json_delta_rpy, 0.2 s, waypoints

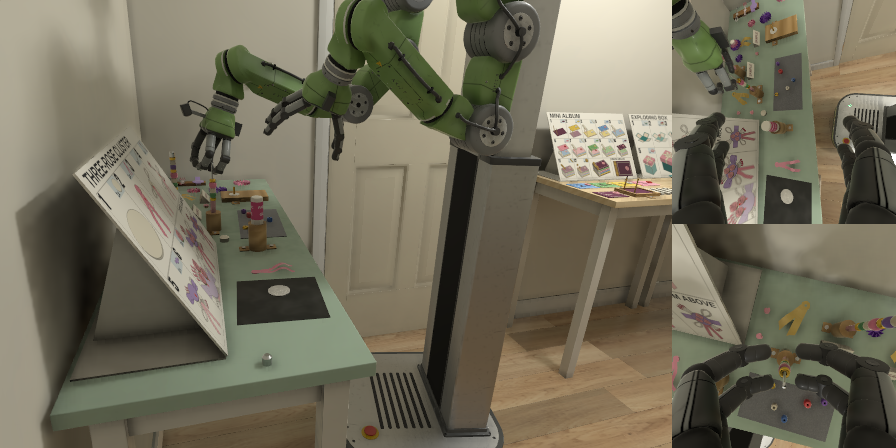R 568 10 149, 30 16 -94, 47 -89 0, 23, tips 18 -19 130, 18 19 130, -18 19 130, -18 -19 130. L 336 124 253, 38 -44 -82, -93 -16 -34, 126, tips 18 74 147, 18 -74 147, -18 -74 147, -18 74 147. Base. Camera 336 1015 378, -8 -94 -33, -100 7 4

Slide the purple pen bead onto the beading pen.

{"right": {"position": {"x": -11.2, "y": -34.4, "z": 48.0}, "rotation": {"roll": -0.4, "pitch": 0.0, "yaw": -6.1}, "thumb": {"thumb_x": 0.0, "thumb_y": -0.6, "thumb_z": 0.1}, "index": {"index_x": 0.0, "index_y": -0.2, "index_z": 0.1}, "middle": {"middle_x": 0.0, "middle_y": -0.5, "middle_z": -0.1}, "ring": {"ring_x": 0.0, "ring_y": 0.7, "ring_z": -0.1}}, "left": {"position": {"x": 0.2, "y": 0.1, "z": -0.1}, "rotation": {"roll": 0.0, "pitch": -0.1, "yaw": 0.0}}, "base": {"forward": -0.4, "left": -0.3, "turn_left": 0.0}}
